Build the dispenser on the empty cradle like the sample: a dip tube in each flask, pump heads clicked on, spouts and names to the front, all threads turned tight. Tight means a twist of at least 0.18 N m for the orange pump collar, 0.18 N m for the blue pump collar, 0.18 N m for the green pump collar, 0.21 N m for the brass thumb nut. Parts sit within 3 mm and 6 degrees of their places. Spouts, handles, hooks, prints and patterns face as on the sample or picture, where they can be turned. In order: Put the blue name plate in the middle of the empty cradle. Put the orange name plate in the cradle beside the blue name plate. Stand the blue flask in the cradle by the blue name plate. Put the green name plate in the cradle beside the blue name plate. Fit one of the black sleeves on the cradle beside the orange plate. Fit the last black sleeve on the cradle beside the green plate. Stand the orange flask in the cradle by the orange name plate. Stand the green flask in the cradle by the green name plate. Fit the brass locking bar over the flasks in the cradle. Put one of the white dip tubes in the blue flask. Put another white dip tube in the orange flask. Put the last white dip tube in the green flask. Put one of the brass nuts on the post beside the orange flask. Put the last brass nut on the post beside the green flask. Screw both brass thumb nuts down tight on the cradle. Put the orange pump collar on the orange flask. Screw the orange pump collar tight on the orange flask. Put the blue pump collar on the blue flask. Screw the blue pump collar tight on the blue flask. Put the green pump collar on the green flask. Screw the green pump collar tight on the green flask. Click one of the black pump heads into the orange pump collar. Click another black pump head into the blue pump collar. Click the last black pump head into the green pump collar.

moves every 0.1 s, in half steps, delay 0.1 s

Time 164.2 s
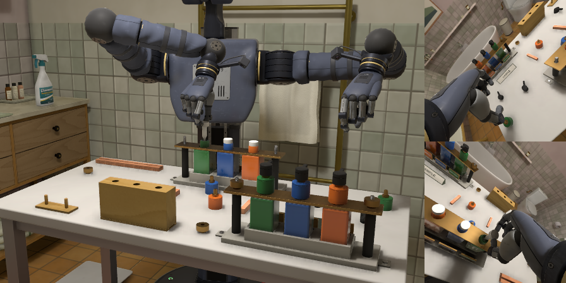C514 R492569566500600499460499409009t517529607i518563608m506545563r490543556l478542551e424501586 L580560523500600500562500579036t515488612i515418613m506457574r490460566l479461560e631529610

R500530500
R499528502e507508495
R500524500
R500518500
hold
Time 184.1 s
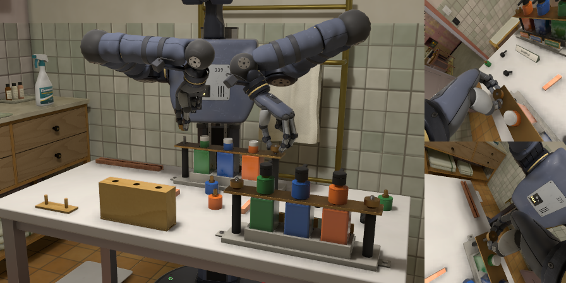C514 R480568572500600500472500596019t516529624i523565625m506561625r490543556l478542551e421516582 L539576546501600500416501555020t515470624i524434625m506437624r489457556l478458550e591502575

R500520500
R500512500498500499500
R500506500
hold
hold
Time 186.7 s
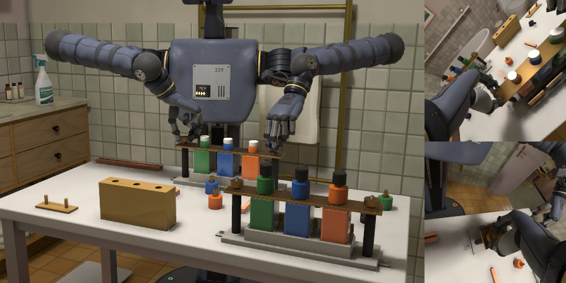C514 R480576571500600500596500529017t513530624i525563625m506560624r490543556l478542551e390514600 L540576545500600499566501575018t517468624i524434626m506437625r490457556l478458551e626517603

R497500503500564500500 L500502503500574500500e498546483
R497502503499564502500t508526490m500489495 L500502503502574501500e493540477
R499502504499564502500e526408531 L500502503502574501500
R499502504499560502500 L502502504500568500500
R501502506499550502500e569390526 L502502504500556500500
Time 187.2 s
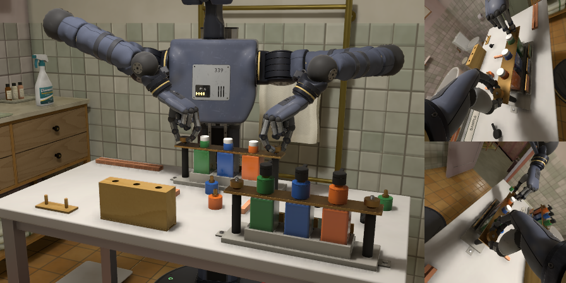C514 R480576571500600500595500468017t514530624i525563625m506560624r490543556l478542551e389498609 L540576545499600499599501517018t515468624i524434626m506437625r490457556l478458551e625525598

R501500506499542502500 L503502505501548498500
R499500507502538501500e545446514 L503502505501546498500
R499502507502538501500t507527490i496485495m500488495e500502497 L503502505501546498500
R501502506500542503500e477534484 L502502504501562498500
R501502506499548502500 L502502504500586497500
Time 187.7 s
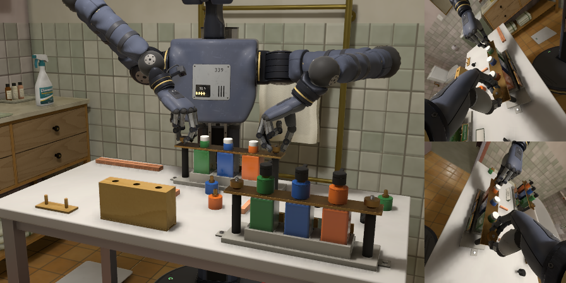C514 R479576571501600501574500433017t513530624i525563625m506561625r490543556l478542551e400481613 L540576545499600499596501471018t514468624i524434626m506436625r490457556l478458550e619525590

R502500504499536502500 L503502503501600498500
L505502504501604498500e425498437
L505502504501604498500e425484447
L505502504500604497500
Rt507526490i498484494 L505502504498606499500t505475490i498517494m499512495e432480463
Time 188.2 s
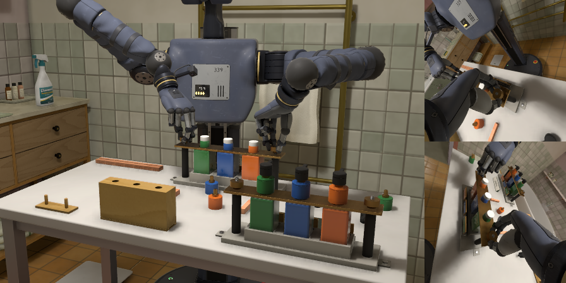C514 R479576571501600500555500417017t515530624i523564626m507561625r490543556l478542551e399485611 L539576545499600500538501408018t513468624i524434626m506436625r490457556l478458550e601525574

L503502503498604499500e433448474
R502502504499500502500 L503502503500590497500e440436485
L504502501500572497500
L506502499501544498500
L506502499500518500500
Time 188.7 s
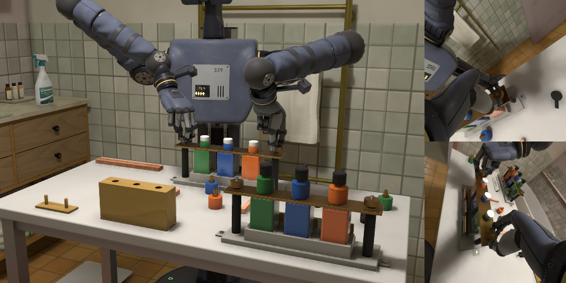C514 R479576572501600500555499417017t516531624i524565626m507561625r490543556l478542551e398486611 L538576546500600500455500411017t514469624i524435626m505438624r490457556l478458550e586515568

hold
hold
Rt504517494i498488496m499491496 Lt503482495i498511497m501506498
R505502504500498503500t501504499i499497499m500498499 L506502499498498499500t501496499i499503499m500502499
R505502504500494503500t500499500i500501500m500501500e497504497 L506502499498494499500t500501500i500499500m500499500
R502500504500488503500t500498500i500502500m501502500e488512498 L505502497500488500500t500502500i500497500m499498500
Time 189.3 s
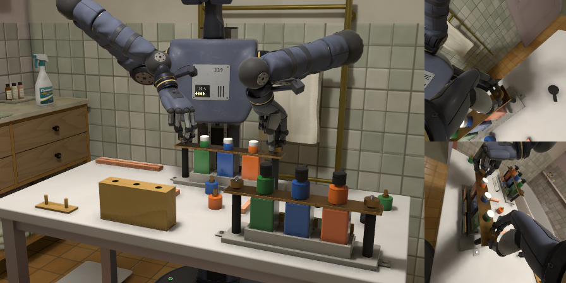C514 R479576572501600500555499417018t515530624i524565626m506561625r490543556l478542551e399486611 L538576546500600500448500414019t514470624i524435626m506437625r490457556l478458550e586515568

R502502504500472503500t501497500i500503500m500503500e474524500 L504502498501470498500t500502500i500496500m500497500e507498504
R503502503500454503500t501495500i500505500m500506500r500500501l500500501e469532500 L503502500501452498500t501505500i500495500m500495500r500501501l500500501
R502502501500446500500t500494500i500507499m500508499r500499502l501498503 L503500500500444500500t502507500m501492500r500502504l500502504
R500500500500444500500i500504500m500508500r500498506l501497504e471538497 L502498501499444502500l501503504
R501498498497446500500i500501500m500505500r500499504l500499504e460570488 L502498501500444500500t501503500m501497501r500502506l500501503
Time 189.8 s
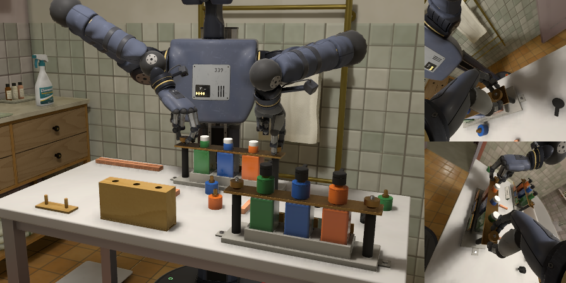C514 R479576572500600501578500437030t516525624i524571626m506569625r490542557l478542552e393491611 L539576545500600501478501402031t514476624i524429626m505431625r490458557l478458552e589516569

R500500500500442500500m500501500l500499502e457600480 L500498500500440500500r500500504l501502503
R498502499500434500500m500498500r500500502l500500502e466618472 L500500500500430500500r500500504l501502503e542500524
R498502499500426500500m500498500e485620465 L500500500500424500500r500499503l501501503
R500500500499416502500r500500502l501500502 L502500501499414502500r500500502
R502500501499406502500r500500502 L503500503499404502500r500500502e572500554
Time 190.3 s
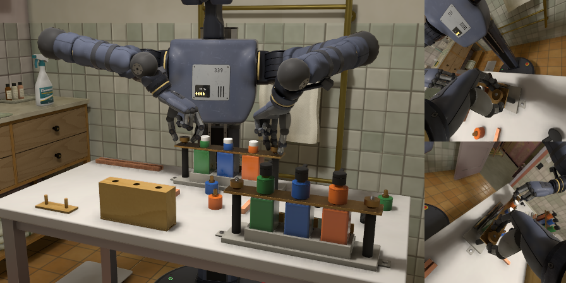C514 R479576572500600500600500490035t515522624i524572625m506572625r490541562l478540557e384517605 L539576545501600500539500408036t515479624i524428626m506428626r490459564l479462557e599516575

R504500501500402500500r500500502l500500502 L504498501500398500500l500500501
R502500501500400500500r500500502l500500502 L502498501500396500500r500501501l500500501
R500500500500400500500 L500500503500396500500r500501501e564496570
R500500500500400500500r500499501 L500498503499396502500l500499501
R500500500499410502500r500499501e570494459 L499498502497404500500
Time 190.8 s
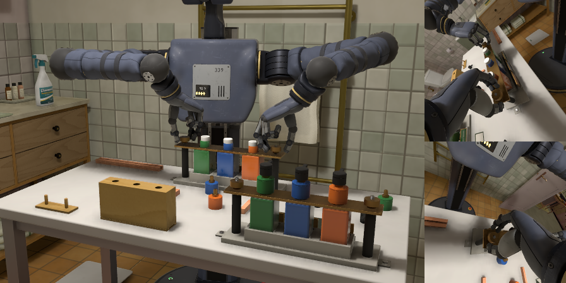C514 R480576572500600500569500572035t515522624i524572625m506572625r490541565l478539559e398528591 L539576545501600501598499478036t515479624i524428626m506428626r490460566l478462559e618516591

R500500500499422502500e561480470 L499498502499416502500
R500500500499428502500 L500498500499424502500
R498502499499432502500 L500500500500428500500
R500502500499434502500e548486482 L499500502500430500500e504492511
R500500500499436502500e547456489 L499500502500432500500e501510498
